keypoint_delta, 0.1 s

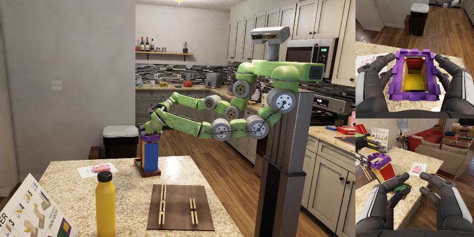R -155 417 1770, -62 37 -69, -74 0 67, 20, tips 19 -18 147, 18 18 147, -18 18 147, -18 -18 146. L -149 460 1486, -29 57 76, 93 0 36, 82, tips 19 49 147, 18 -49 146, -18 -52 146, -18 52 146. Base. Camera 1620, 1 24 97, 100 -4 0

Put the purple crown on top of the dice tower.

R500500500t500499499i500500500m500500500r500499500 L499500503505502499496502496t500500500i500499501m500528498r500470498 B500500500
